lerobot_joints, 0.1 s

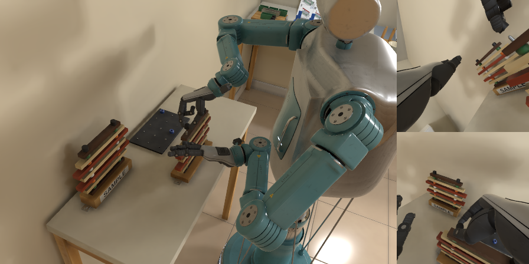R joints 84 24 -94 123 32 -83 129, 432 22 222, 13 48 -87, 97 -26 0, 4, tips 15 33 124, 16 59 125, 7 45 63. L joints 43 33 -95 126 -46 -115 95, 407 160 161, 69 23 -68, -63 -26 -73, 30, tips 55 -104 75, 27 -143 97, 4 -153 102. Torso joints 418. Camera 353 841 892, 4 -76 -65, -99 -10 6
{"right_j1.pos": 83.5, "right_j2.pos": 24.0, "right_j3.pos": -94.0, "right_j4.pos": 123.4, "right_j5.pos": 32.2, "right_j6.pos": -82.7, "right_j7.pos": 128.7, "right_grip.pos": 4, "right_thumb_x.pos": 15.0, "right_thumb_y.pos": 32.8, "right_thumb_z.pos": 123.6, "right_index_x.pos": 15.8, "right_index_y.pos": 58.9, "right_index_z.pos": 124.8, "right_middle_x.pos": 6.6, "right_middle_y.pos": 44.6, "right_middle_z.pos": 62.7, "left_j1.pos": 43.2, "left_j2.pos": 32.9, "left_j3.pos": -95.4, "left_j4.pos": 126.3, "left_j5.pos": -46.2, "left_j6.pos": -115.4, "left_j7.pos": 95.0, "left_grip.pos": 31, "left_thumb_x.pos": 55.4, "left_thumb_y.pos": -103.6, "left_thumb_z.pos": 74.5, "left_index_x.pos": 26.8, "left_index_y.pos": -143.4, "left_index_z.pos": 96.7, "left_middle_x.pos": 4.2, "left_middle_y.pos": -153.4, "left_middle_z.pos": 102.0, "t1.pos": 417.9}

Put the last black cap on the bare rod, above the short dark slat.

{"right_j1.pos": 83.2, "right_j2.pos": 23.4, "right_j3.pos": -94.1, "right_j4.pos": 123.2, "right_j5.pos": 31.8, "right_j6.pos": -82.9, "right_j7.pos": 129.0, "right_grip.pos": 0, "right_thumb_x.pos": 17.2, "right_thumb_y.pos": 50.3, "right_thumb_z.pos": 117.6, "right_index_x.pos": 19.4, "right_index_y.pos": 41.6, "right_index_z.pos": 117.6, "right_middle_x.pos": 6.5, "right_middle_y.pos": 44.6, "right_middle_z.pos": 62.6, "left_j1.pos": 43.2, "left_j2.pos": 33.0, "left_j3.pos": -95.4, "left_j4.pos": 126.4, "left_j5.pos": -46.2, "left_j6.pos": -115.3, "left_j7.pos": 95.0, "left_grip.pos": 31, "left_thumb_x.pos": 55.9, "left_thumb_y.pos": -103.4, "left_thumb_z.pos": 74.5, "left_index_x.pos": 26.8, "left_index_y.pos": -143.5, "left_index_z.pos": 96.6, "left_middle_x.pos": 4.3, "left_middle_y.pos": -153.5, "left_middle_z.pos": 101.8, "t1.pos": 418.0}
